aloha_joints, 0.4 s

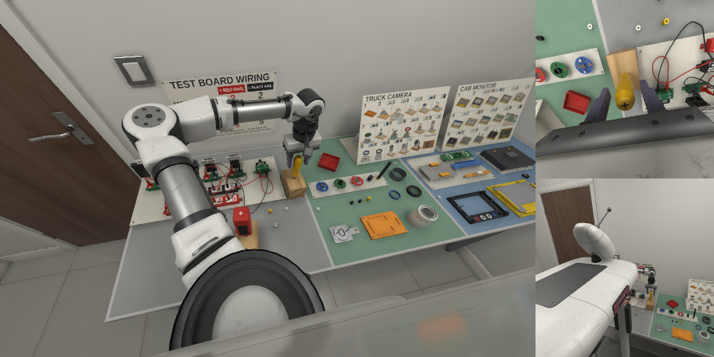R joints -29 102 93 110 -101 -83 -83, 662 -209 167, 0 0 -100, -5 100 0, 52. Torso joints 669. Base. Head -11 52. Camera 243 -15 653, 60 -12 -79, -20 -98 0
[-0.501, 1.786, 1.616, 1.915, -1.757, -1.457, -1.449, 0.47, 0.669, 0.000, 0.000, 0.000, -0.199, 0.912]

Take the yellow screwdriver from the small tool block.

[-0.501, 1.787, 1.614, 1.915, -1.758, -1.458, -1.449, 0.00, 0.669, 0.000, 0.000, 0.000, -0.198, 0.911]
